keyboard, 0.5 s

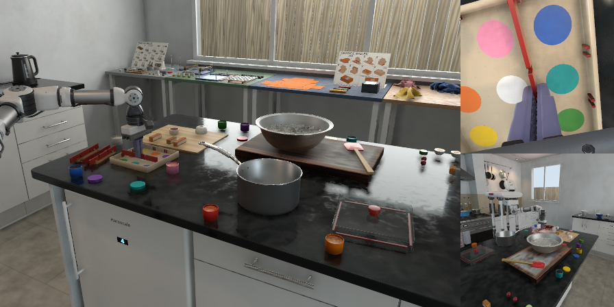R -347 522 1360, 0 100 0, -51 0 -86, 3. Base. Camera 557, 0 36 93, 100 0 0

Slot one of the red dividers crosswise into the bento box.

> f10 x3
